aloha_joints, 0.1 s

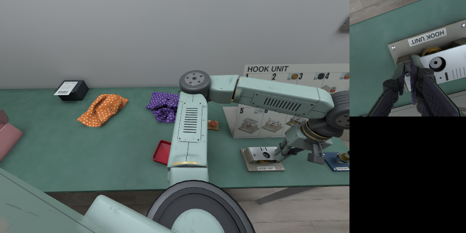R joints -21 94 81 116 83 97 80, 577 -262 847, 0 0 -100, -9 100 0, 7. Torso joints 599. Base. Head 22 50. Camera 227 29 1324, 60 24 -77, 37 -93 0
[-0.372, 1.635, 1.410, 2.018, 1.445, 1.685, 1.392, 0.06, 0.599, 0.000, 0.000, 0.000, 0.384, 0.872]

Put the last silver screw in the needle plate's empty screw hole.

[-0.371, 1.604, 1.393, 2.018, 1.462, 1.721, 1.916, 0.05, 0.600, 0.000, 0.000, 0.000, 0.383, 0.872]
